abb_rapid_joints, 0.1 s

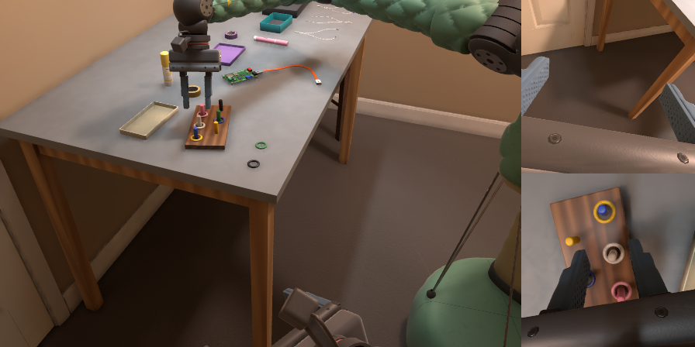R joints -42 90 48 106 -76 79 -37, 644 -625 80, 21 29 -93, 80 -60 0, 39. L joints 51 7 -18 88 76 -90 140, 890 -34 140, 9 -88 -47, -100 -9 -2, 110. Torso joints 461. Camera 1052 209 591, -45 -64 -62, -82 58 0
T_ROB_R: MoveAbsJ [-41.7,89.7,47.6,106.5,-76.3,78.7,-37.4], vmax, fine, tool0;
T_ROB_R: g_MoveTo 39.1;
T_ROB_L: MoveAbsJ [51.2,7.3,-18.1,88.1,75.6,-89.9,139.9], vmax, fine, tool0;
T_ROB_L: g_MoveTo 110.0;
Set_torso [460.9];

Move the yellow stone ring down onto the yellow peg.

T_ROB_R: MoveAbsJ [-44.9,93.8,47.9,106.5,-74.6,74.8,-37.8], vmax, fine, tool0;
T_ROB_L: MoveAbsJ [51.2,7.3,-18.1,88.2,75.6,-89.9,140.0], vmax, fine, tool0;
